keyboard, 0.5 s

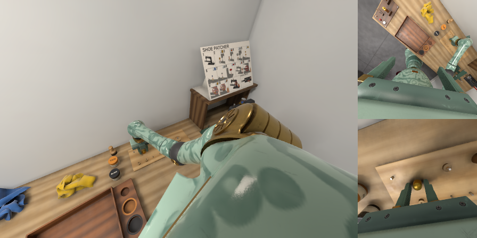R -226 664 433, -2 100 -1, 88 2 48, 33. L -336 83 66, 0 100 0, 50 0 87, 110. Base. Head -60 42. Camera 1450, 0 67 74, 100 0 0

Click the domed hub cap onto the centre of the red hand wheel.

R> d1 r17 x22
